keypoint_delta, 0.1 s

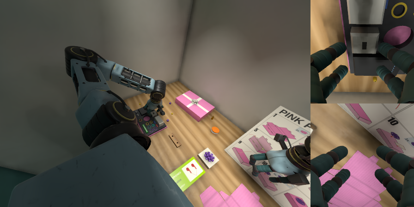R 396 447 85, 0 100 0, 94 0 -33, 36, tips 19 -26 131, 19 26 131, -19 26 131, -19 -26 131. L -16 511 432, -14 96 26, -86 1 -50, 41, tips 18 28 131, 19 -29 131, -19 -29 131, -19 29 131. Base. Head 60 46. Camera 564, 0 72 69, 100 0 0

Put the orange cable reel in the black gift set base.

R500500500504500498496500501t500501500i500500500m500500500r500500500 L538464491505501490491501494t500500500i500500500m500500500r500500500 B500500500 E499500
